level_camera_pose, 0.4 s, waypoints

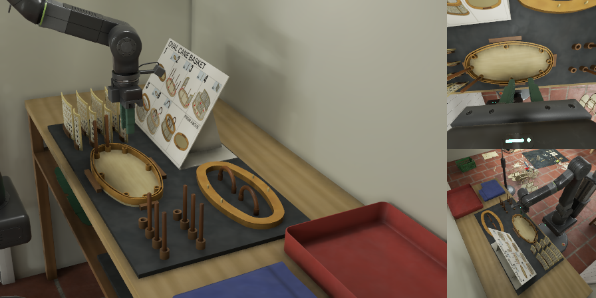R -226 636 1423, 0 100 1, 46 1 -89, 28. Base. Camera 824, 2 44 90, 100 -4 0
R444659606500600501546501411028 B500500500

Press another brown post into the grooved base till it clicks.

R466660578500600500546500411028
